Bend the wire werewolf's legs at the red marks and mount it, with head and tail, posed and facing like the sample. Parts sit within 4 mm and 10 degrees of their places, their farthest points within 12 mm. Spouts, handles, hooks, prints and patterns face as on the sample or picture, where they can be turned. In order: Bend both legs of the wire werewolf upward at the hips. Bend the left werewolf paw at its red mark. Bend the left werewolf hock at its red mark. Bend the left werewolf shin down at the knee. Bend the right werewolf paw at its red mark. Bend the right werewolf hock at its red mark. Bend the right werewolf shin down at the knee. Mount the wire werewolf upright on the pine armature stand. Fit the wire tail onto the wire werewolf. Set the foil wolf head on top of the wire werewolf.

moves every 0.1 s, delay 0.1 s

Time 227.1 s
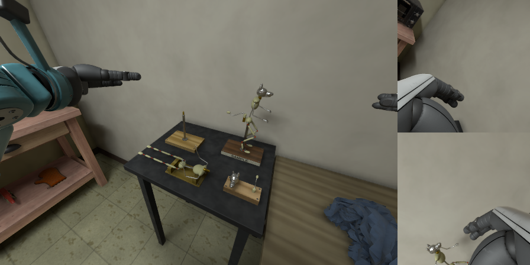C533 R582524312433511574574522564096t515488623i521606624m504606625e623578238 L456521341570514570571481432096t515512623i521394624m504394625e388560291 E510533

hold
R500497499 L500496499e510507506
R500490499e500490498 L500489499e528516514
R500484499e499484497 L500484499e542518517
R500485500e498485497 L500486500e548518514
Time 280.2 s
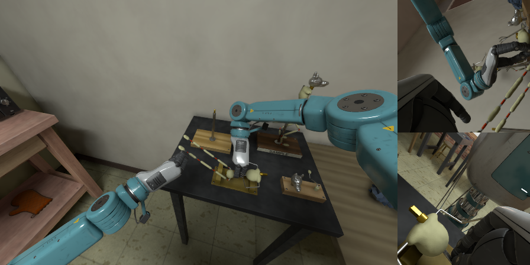C540 R536617332504600496476497403000t515545624i521553626m504552625e576542309 L485590329526525593418557507009t515470624i515436625m506456574e395600243 E494540

L500501519500500501500
L500500514501501505500
L500501508502502509500
L500501504503503511500
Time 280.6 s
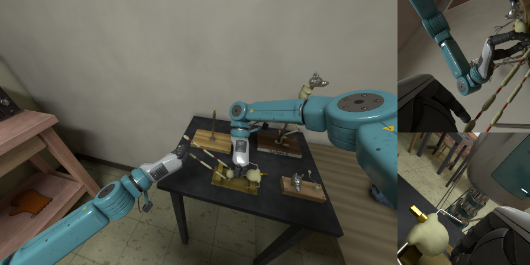C540 R536617332504600496476497403000t515545624i521553626m504552625e576542309 L485590336526524594417555509009t515470624i515436625m506456574e396598249 E494540

L500501502503503512500t500497500i500502500
L500500501502503510500t500495500i500504500
L500500500502502508500i500504500
L500500500502502508500t500495500i501505500
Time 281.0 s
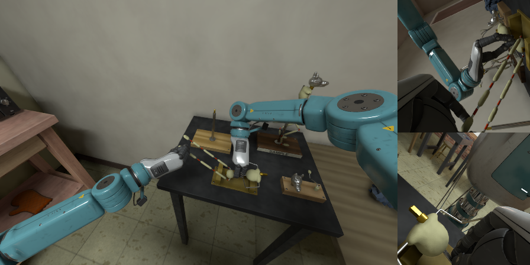C540 R536617332504600496476497403000t515545624i521553626m504552625e576542309 L485590337526524594410540514006t515468624i515438625m506456574e390589256 E494540

L500499500502503510500t500496500i501505500
L500499501503504513500t500496500i500500499
L500499501504504516500t500499499i500502499
L500498501505504518500t500495498i501506498m500500499
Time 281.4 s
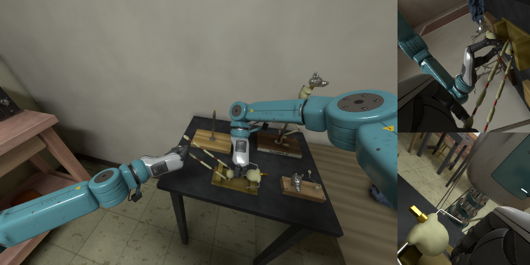C540 R536617332504600496476497403000t515545624i521553626m504552625e576542309 L485590337526524593405526519001t516464625i516441626m506456574e387579262 E494540

L501497501504504518500t499492497i502511497m500500497
L502497501504503518500t498490497i502512497
L502497500504502519500m500500497
L502498500503502519500t495491497m500500497
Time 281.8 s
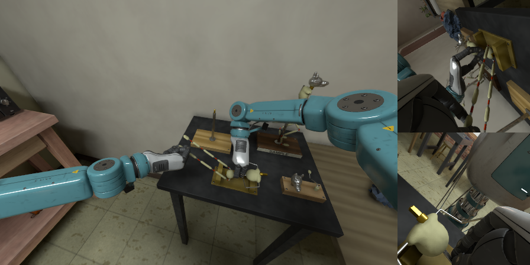C540 R536617332504600496476497403000t515545624i521553626m504552625e576542309 L485589337524524594403499525000t519463624i516441626m506456572e385562271 E494540

L503498500503501519500t496491497i502512496m500500497e513453521
L504498500503501520500
L504498500503500520500t494490497m500500497
L505499500503499520500
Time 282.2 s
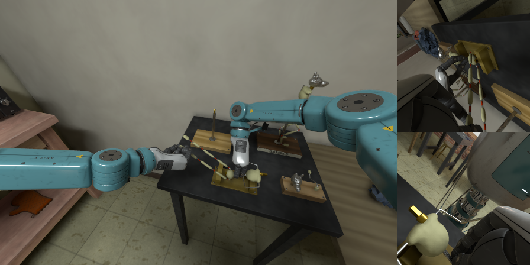C540 R536617332504600496476497403000t515545624i521553626m504552625e576542309 L486588337519525595408471526000t523463624i516441626m506456568e390544280 E494540

L505499499504499520500
L505499499504499520500m500500497
L505500499503499520500
L506501500503499519500
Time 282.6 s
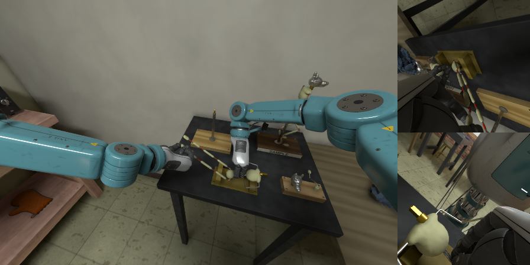C540 R536617332504600496476497403000t515545624i521553626m504552625e576542309 L487587337511523597420445523000t523464624i516441626m507456566e401529286 E494540

L506501500504498519500m500499498
L506501499504498520500
L506502499504499520500
L506502500504499519500e533491506
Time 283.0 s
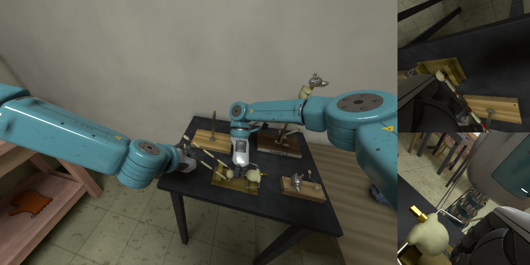C540 R536617332504600496476497403000t515545624i521553626m504552625e576542309 L489587336503520598438424517001t523464624i516442626m507455563e416518290 E494540

L506503500504499519500e526504508
L506503499504499519500e524512509
L506504499504498519500e523513509
L506504499504498518500e524514508
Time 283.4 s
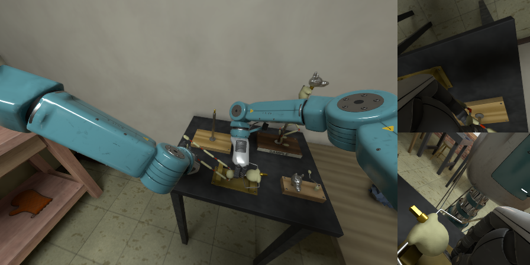C540 R536617332504600496476497403000t515545624i521553626m504552625e576542309 L491587336497513599461408511001t523464625i516442625m507455563e427517293 E494540

L506503500503499516500e521512506
L504503500502500510500e513509504
hold
hold
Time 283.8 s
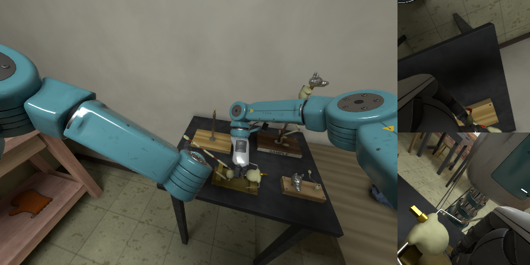C540 R536617332504600496476497403000t515545624i521553626m504552625e576542309 L492588336494507600482402506001t523464625i516442625m507455563e435522295 E494540

hold
L502502500500500502500e504504501
L502502500501500504500e504507502
L503502501501500504500e503511503
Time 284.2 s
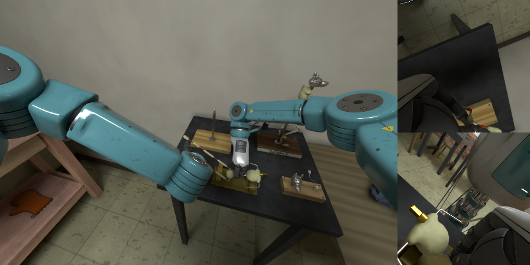C540 R536618332504600496476497403000t515545624i521553626m504552625e576542309 L492588335494507600484401506001t523464625i516442625m507455563e436522295 E494540

L503502501501499503500t495489497e503511503
L501502500501499495500t494493498i501507498m500500502e493510502
L500501500500499486500t493500499i500500499m500502507
L499501500500499481500t492504500i499495500m500501510
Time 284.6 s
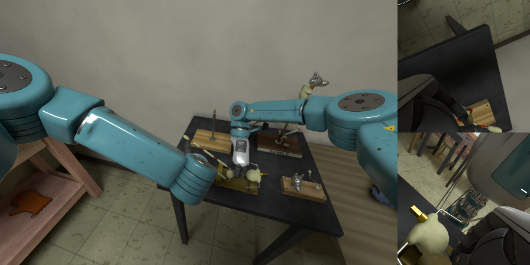C540 R536617332504600496476497403000t515545624i521553626m504552625e576542309 L493588335493505600486401504001t523465625i516443625m507455563e435526296 E494540

L498501501501499480500t493505500i499494500
L498500501501499481500t494505500i499494501m499500505
L498499500501499481500i500495500
L498499500500499481500t499502500i499496500
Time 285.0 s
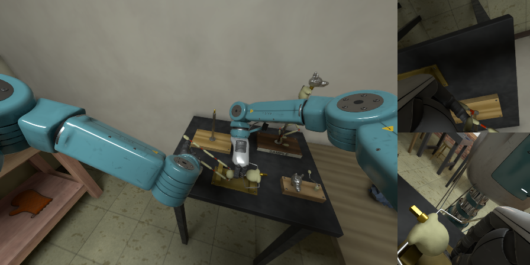C540 R536617332504600496476497403000t515545624i521553626m504552625e576542309 L492588335493506600462408503006t516469625i515439625m507456572e425531296 E494540

L498499501501499482500t501500500i500499500
L500500501501499484500
L501501501501499485500i500501500
L501501500501499487500e488512497
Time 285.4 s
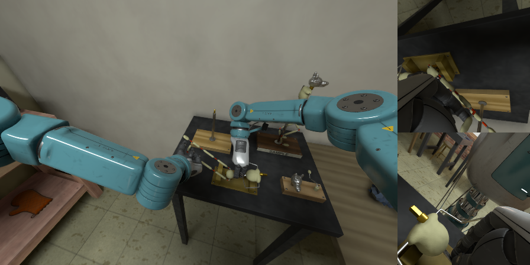C540 R536617332504600496476497403000t515545624i521553626m504552625e576542309 L491588335493508599436423501010t515471625i515435625m506457574e416538294 E494540

L501502498501500488500
L500504491501500492500
L499505483500500495500t500503500i500498500
L498505483499500495500t500504500i500496500
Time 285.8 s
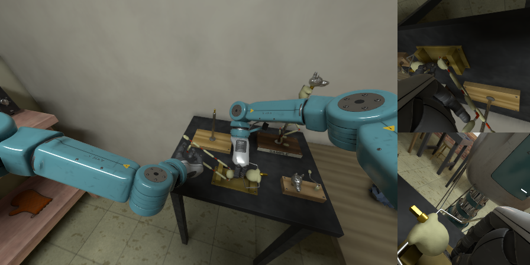C540 R536617332504600496476497403000t515545624i521554626m504552625e576542309 L491588334493507599425434500010t515471625i515436625m506457574e411543292 E494540

L498505487498500492500
L499503494496501487500
L500502498495501483500
L500502501495501482500
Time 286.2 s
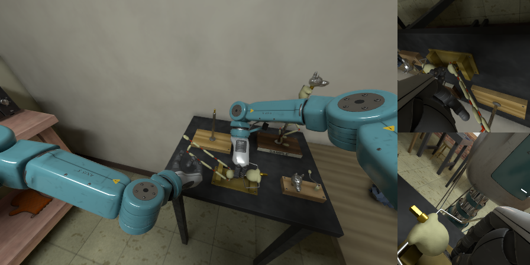C540 R536617332504600496476497403000t515545624i521554626m504552625e576542309 L491590327495512599416445502015t515475625i515432625m506457574e407548290 E494540

L500502501495501482500
L500502501496502482500e482514486
L500501501496502482500
L499502501495501482500
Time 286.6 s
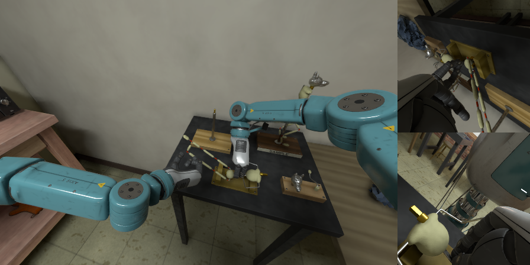C540 R536617332504600496476497403000t515545624i521554626m504552625e576542309 L491591327501519598405470507016t515475625i515432625m506457574e399555285 E494540

L499502501495501482500
L500502501495501482500
L500502501495501482500
L500502502496501482500
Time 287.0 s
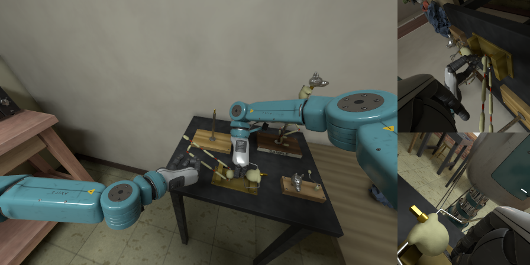C540 R536617332504600496476497403000t515545624i521554626m504552625e576542309 L491592328507525597401494509016t515475625i515432625m506457574e393564278 E494540

L499501502497501484500
L500501501498501491500
L500501500499501497500
hold
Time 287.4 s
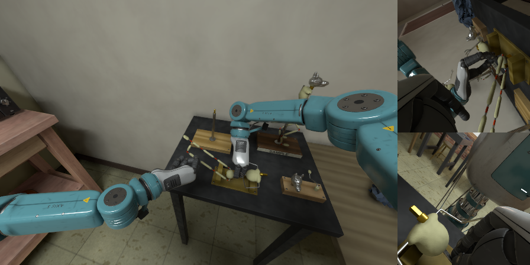C540 R536617332504600496476497403000t515545624i521554626m504552625e576542309 L491593328515528595402518510016t515475625i515432625m506457574e390572271 E494540

hold
L502503506500500501500
L504506511
L505508514501500501500
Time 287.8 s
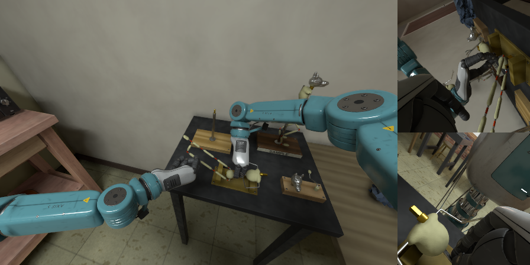C540 R536617332504600496476497403000t515545624i521554626m504552625e576542309 L492593329516528595402519511016t515475625i515432625m506457574e390572271 E494540

L505509515501500502500
L504507512501501506500
L503505508501503510500
L502503504502504514500e504470518
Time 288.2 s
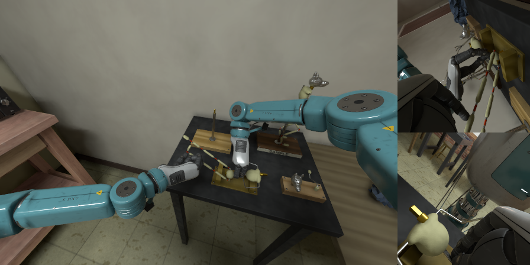C540 R536617332504600496476497403000t515545624i521554626m504552625e576542309 L493596334515528595402515512016t515475625i515432625m506457574e393572274 E494540

L501501501503505517500t501497500i500503500e505463519
L501499500503505519500t501495499i500503499
L502499500502505519500t501491498i501507498m500500497
L502499501502505518500t500497500i500503500m500500501
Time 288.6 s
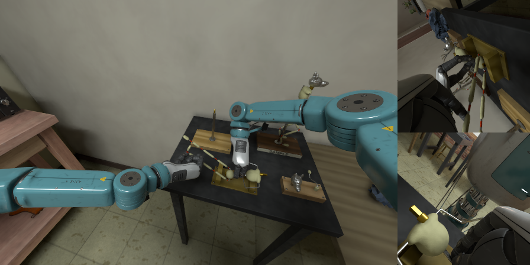C540 R536618332504600496476497403000t515545624i521554626m504552625e576542309 L494597335515527595402494518014t515473625i516433625m506457574e396559282 E494540

L503498501502504518500t500499500i500501500m500500501
L503498500503502519500t498494499i500505499m500500499
L504498500503502519500t498490497i501509497m500500497
L505498500503501519500t497490497m500500497
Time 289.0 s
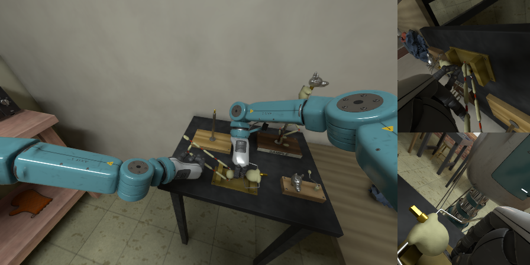C540 R536618332504600496476497403000t515545624i521554626m504552625e576542309 L495596335513527595410464523011t518471624i515434625m506457573e402543288 E494540

L505499499504500519500t495490497i502510498m500500497
L505499499504500520500m500500497
L505500499504500520500m500500497
L505500499504500519500e532482506
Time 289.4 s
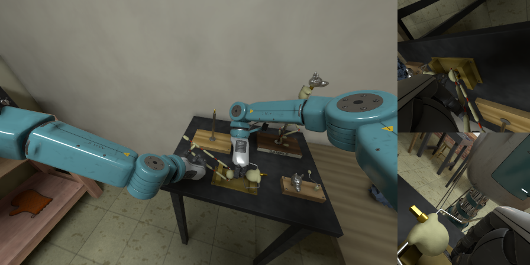C540 R536618332504600496476497403000t515545624i521554626m504552625e576542309 L496595335508524597421442521010t519471624i515436625m506457570e414530293 E494540

L506501499503500519500t493490497m500500497e528492505
L506501499503500520500e525500505
L506501499504500520500i502508498m500500497e522508506
L506503499504500519500e521512506
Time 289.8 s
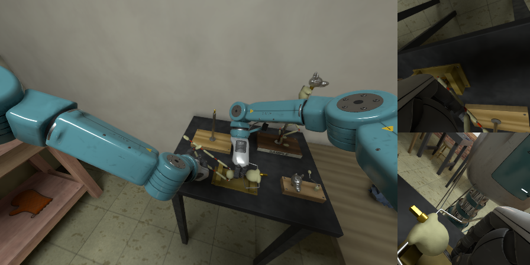C540 R536618332504600496476497403000t515545624i521554626m504552625e575543309 L498595335501519598443419516010t518471624i515436625m506456566e426526295 E494540

L505503500504500519500m500499498e523510505
L506502499504500519500e525510504
L506504499504500520500e527510503
L505504500504500519500t497490498m500499499e526510502
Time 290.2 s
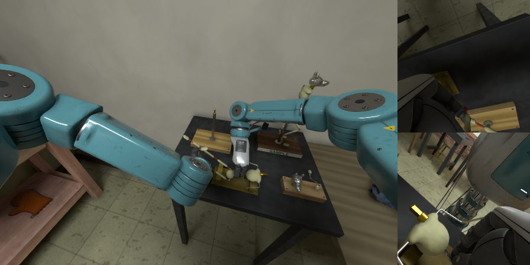C540 R536617332504600496476497403000t515545624i521554626m504552625e576542309 L500593334497513599467406511009t518471624i515438625m506456563e435529297 E494540

L504504500504499517500e524511501
L502504500503499511500e514510501
Le507504500
hold
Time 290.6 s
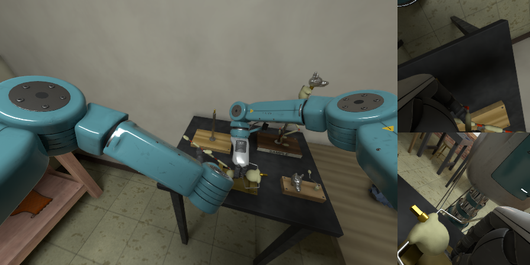C540 R536617332504600496476497403000t515545624i521554626m504552625e576542309 L501594334494507600489401506008t520470624i516439625m506455563e443533297 E494540

L501502501500500500500
L500502501500500499500i501505498
L499502501501500495500t496495498i501502499m500500502e489511502
L498501500501499490500t496502499i500496500m500501506e483519502
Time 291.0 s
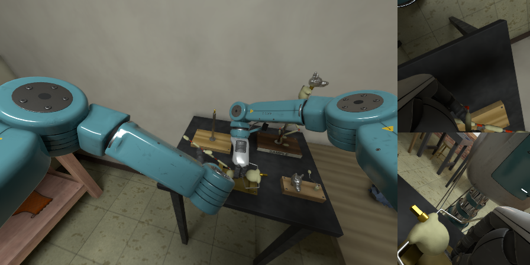C540 R536617332504600496476497403000t515545624i521554626m504552625e576542309 L501594334495507600489401506008t520470624i516439625m506455563e444533297 E494540

L498500500501499487500t496506500i500492501m500503508
L498500501502499485500t496505501i499494501m500501508
L498501501502499484500i499494501
L498500501502499484500m500499503
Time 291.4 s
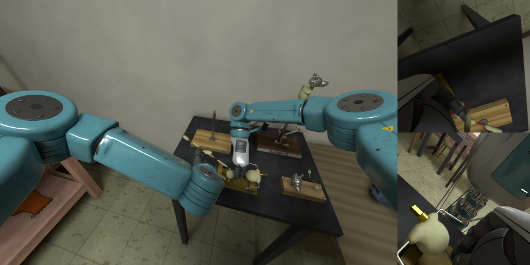C540 R536618332504600496476497403000t515545624i521554626m504552625e576542309 L501594333495506600472404504013t516474624i515433625m506457570e436539298 E494540

L500500500501499483500m500500502
L501500500501499484500
L502500495501500487500i500502500m500500501
L502499490501500490500
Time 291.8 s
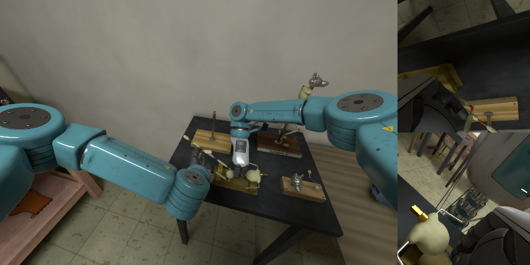C540 R536618332504600496476497403000t515545624i521554626m504552625e576542309 L500594333494506600452412502017t515475625i515430626m506457573e428544297 E494540

L504499485500500496500
L505500482499500502500
L506506483497501508500
L505512488496502513500
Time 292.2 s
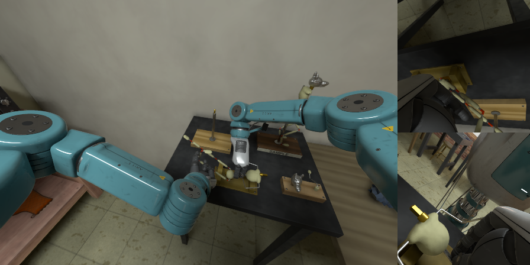C540 R536618332504600496476497403000t515545624i521554626m504552625e576542309 L502594327495506600444417502016t515475625i515431626m506457574e429546297 E494540

L504515494495502516500
L504516497494502516500t500502500i500498500
L505516500494503516500t500503500i500497500
L505516502495503515500e516504500
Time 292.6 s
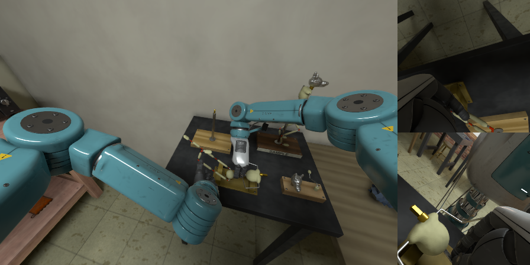C540 R536618332504600496476497403000t515545624i521554626m504552625e576542309 L504600323496512599463408510016t515475625i515431626m506457574e437545298 E494540

L504514503495502513500e511513499
L502511504496501510500e506516499
L501507503498501506500e503511499
hold
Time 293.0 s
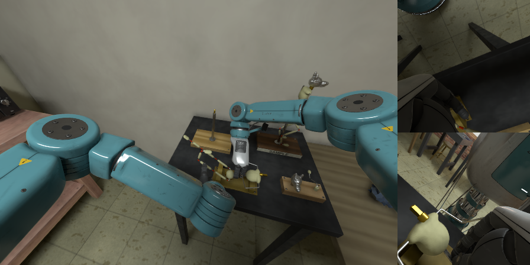C540 R536618332504600496476497403000t515545624i521554626m504552625e576542309 L505605324496517598480403516020t515478625i515429626m506457574e442549298 E494540

hold
hold
L500500506499500500500
L500500513e495506500
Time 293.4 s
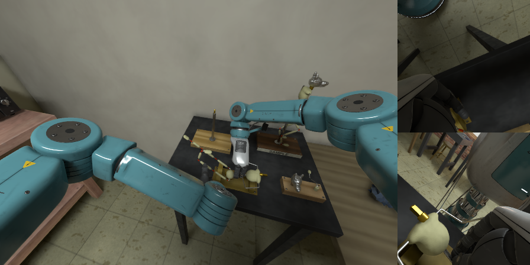C540 R536618332504600496476497403000t515545624i521554626m504552625e576542309 L505607324497518598484403518020t515478625i515429626m506457574e442550298 E494540

L501500517e493511499
L502501518500500499500e495509499
L502500515500500495500
L501501510500499491500
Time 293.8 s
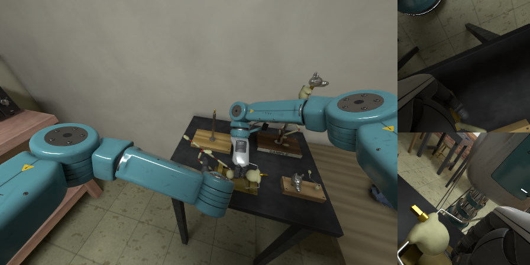C540 R536617332504600496476497403000t515545624i521554626m504552625e576542309 L506606331497519598483403518020t515478625i515429626m506457574e440553297 E494540

L500501506500497487500
L501501502501497484500t500496500i500504500
L501502500501497482500t501494499i501505499
L500502499500496481500t500496500i500503500
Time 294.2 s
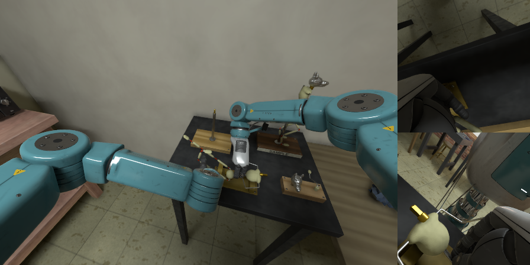C540 R536617332504600496476497403000t515545624i521554626m504552625e576542309 L506607333497519598463409517018t515476625i515430626m506457574e434556297 E494540

L499503499499497481500t500498500i500502500
L499504500498497482500t501495499i500505499m500500499
L498504501496498482500t503490498i501509498m500500497
L498504501496498481500t504489497i501510497
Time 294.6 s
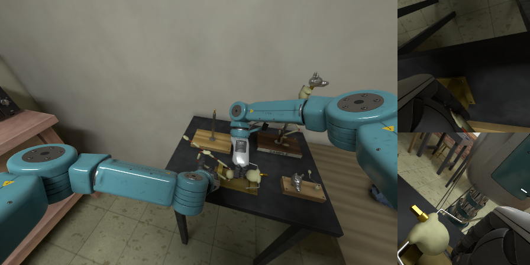C540 R536617332504600496476497403000t515545624i521554626m504553625e576542309 L506608333497521598441421516015t512474624i516433625m506457574e426563294 E494540

L499504500495498481500t504489498m500500497
L499504500494499481500i500509498m500500497
L499504501494499481500m500500497
L499504501494499481500
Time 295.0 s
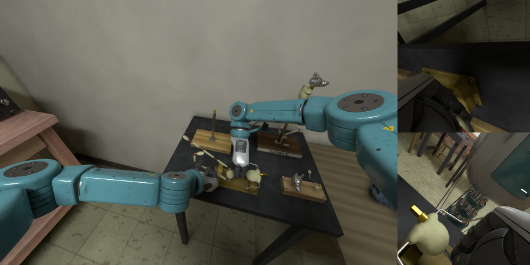C540 R536617332504600496476497403000t515546624i521554626m504553625e576542309 L505610333502530595420444519012t510473624i517436625m506456569e417569289 E494540

L499505501493500482500m500500497
L500505500493500482500
L500505500493499481500m500500497
L500505501494499481500
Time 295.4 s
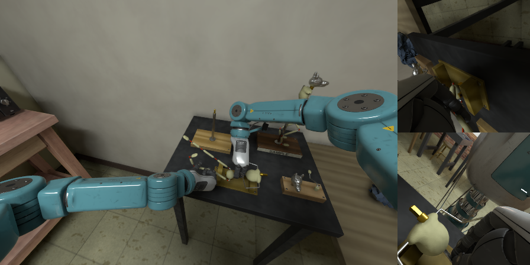C540 R536617332504600496476497403000t515546624i521554626m504553625e576542309 L505612333510538592408468523012t510473624i516436625m506456566e410575284 E494540

L500505501494500481500m500499497
L500505500493500481500
L501505500493500481500
L501505501493500482500
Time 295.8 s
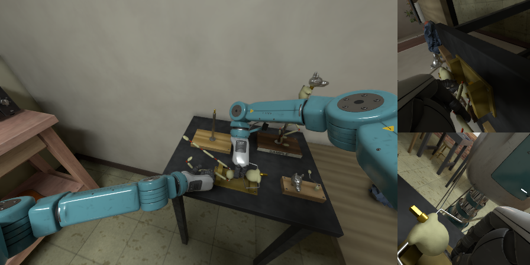C540 R536617332504600496476497403000t515546624i521554626m504553625e576542309 L505614333521543588403497524012t510473624i516437625m506455563e405583276 E494540

L501504500494501482500i500506498
L502504500494501481500t505490498
L502504500493500481500i500505499
L503504500493501481500t506490498i500506499
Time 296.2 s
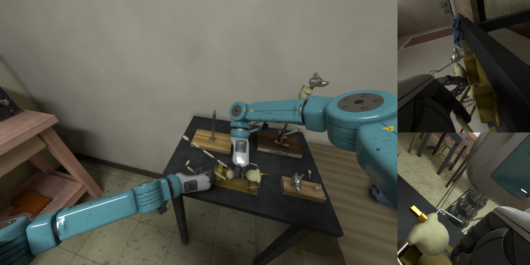C540 R536617332504600496476497403000t515545624i521554626m504553625e576542309 L506616333533544584406524524011t509473624i517438624m506455563e404590269 E494540

L504504500494501481500
L504504500494501481500
L504504500494501482500i500504499
L503503500494501483500t506492499
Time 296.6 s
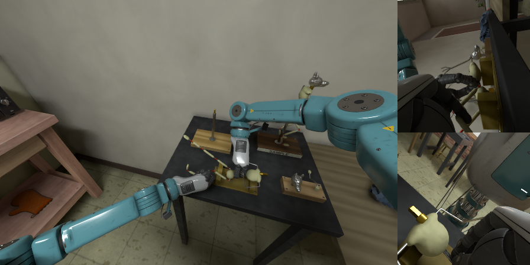C540 R537617332504600496476497403000t515545624i521554626m504553625e576542309 L507618332545541579416550522010t509472623i517439624m506455563e406597262 E494540

L502502500496500489500t506493499i499502499
L502500500t506494500i499501500m500500501
Lt506495500i499500500
Lm500500502
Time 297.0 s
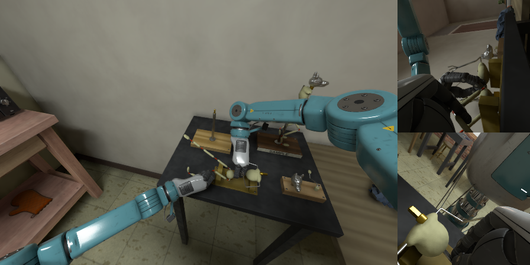C540 R536617332504600496476497403000t515545624i521554626m504553625e576542309 L508619332551538577423560521010t509472624i517439624m506455563e408601259 E494540

Lt506496500i499499500m500500503
L502500500499500498500t506497500i499498500m500501504
L502500500499500496500m500501504
L502500500499500495500t506497500i498497501m500500503
Lt506498500m500500502
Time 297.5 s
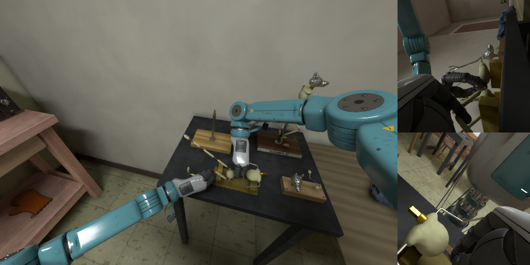C540 R537617332504600496476497403000t515545624i521554626m504553625e576542309 L508619332552538577424562520010t509473624i517439624m507456568e409601259 E494540

L501500501501502503500t506499500i498496501m500500502
L499501502503504509500t506502500i499493500m500501503
L497502503504505512500t505504500i499491500m500501504
L497502503505505513500t504502501i499494501m500500502
